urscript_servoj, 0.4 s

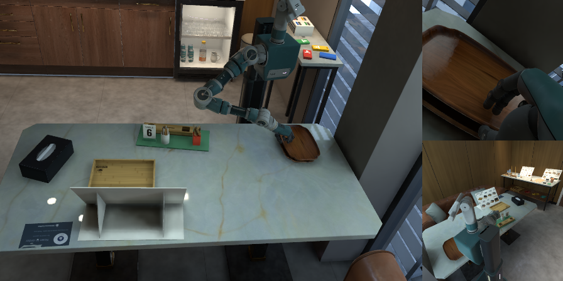R joints 36 59 -65 123 75 -35 -24, 385 -32 794, 7 25 -97, 27 93 26, 22, tips 16 28 123, 24 65 125, 6 65 125, -10 40 66, -21 39 59. Torso joints 646. Base. Camera 1700 -1039 2065, -71 31 -64, 33 94 9
servoj([0.6351, 1.0212, -1.1395, 2.1445, 1.3030, -0.6186, -0.4176])
rq_move(197)
set_thumb([0.016, 0.028, 0.123])
set_index([0.024, 0.065, 0.125])
set_middle([0.006, 0.065, 0.125])
set_ring([-0.010, 0.040, 0.066])
set_little([-0.021, 0.039, 0.059])
set_torso([0.646])
set_base([0.000, 0.000, 0.0000])

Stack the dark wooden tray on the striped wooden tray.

servoj([0.6315, 1.0221, -1.1434, 2.1405, 1.3011, -0.6197, -0.4214])
rq_move(198)
set_thumb([0.015, 0.022, 0.124])
set_index([0.024, 0.060, 0.125])
set_middle([0.006, 0.058, 0.125])
set_ring([-0.010, 0.041, 0.065])
set_little([-0.021, 0.039, 0.060])
set_base([0.000, 0.000, -0.0001])
